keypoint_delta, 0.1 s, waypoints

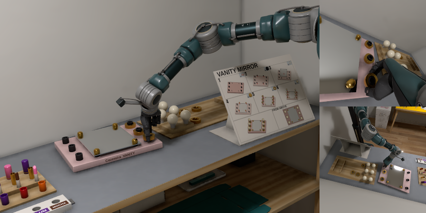R -88 624 1499, 0 100 0, -5 0 100, 41, tips 16 17 124, 24 72 126, 6 74 125, -10 43 56, -22 42 51. Base. Camera 677, -2 32 95, 100 7 0

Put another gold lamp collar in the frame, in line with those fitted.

R500510500499500515501500485t499509499i500496499m501494498r500500500l501499501 B500500500
